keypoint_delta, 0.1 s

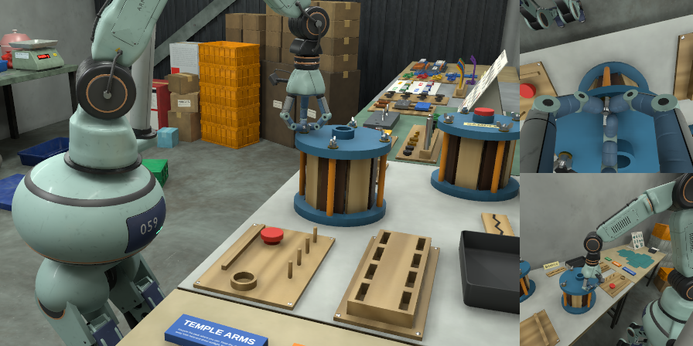R 108 331 1238, -1 100 -1, 90 1 44, 11, tips 0 -13 132, 12 4 132, -9 11 128. Base. Camera 516, 0 33 94, 100 0 0

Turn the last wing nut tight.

R502500498508500516492500488t500516488i481491483m504484493 B500500500
